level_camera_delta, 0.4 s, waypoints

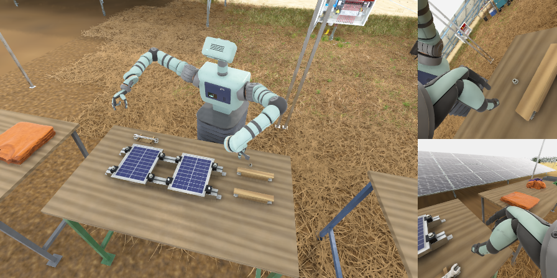R -526 776 1061, 22 71 -66, -95 1 -31, 35, tips 13 7 105, 13 71 105, 5 36 62. L 201 850 754, 3 100 5, -53 5 -85, 14, tips 13 -21 104, 13 -59 105, 5 -37 62. Base. Camera 966, 2 70 72, 100 -3 0

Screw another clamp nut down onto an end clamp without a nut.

R500500500500500500501i500500500m500500500 L524500506501439500500t500500500i500500500m500500499 B500500500
